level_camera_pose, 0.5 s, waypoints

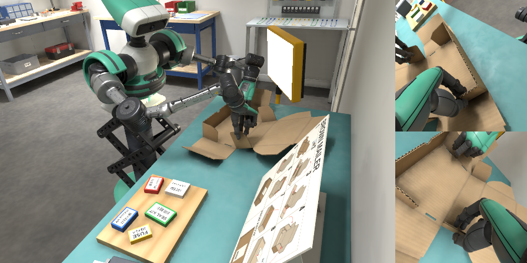R 130 547 850, 0 97 -26, 60 21 77, 11, tips 15 32 124, 24 56 125, 6 59 125, -10 40 66, -21 39 59. L 165 578 1101, 7 98 19, 56 -20 81, 0, tips 14 -39 124, 24 -49 125, 6 -51 123, -10 -43 56, -22 -42 51. Base. Camera 616, -3 53 85, 100 5 0
R532637463500597474560521577011t500500500i500500500m500500500r500500500l500500500 L541645525507598519556480581000t500500500i500500500m500500500r500500500l500500500 B500500500

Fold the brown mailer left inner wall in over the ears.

R533636463500597474560521577000t500506500i500494500m500492500 L541648526508598519556480580000t507457473i492521488m498516490
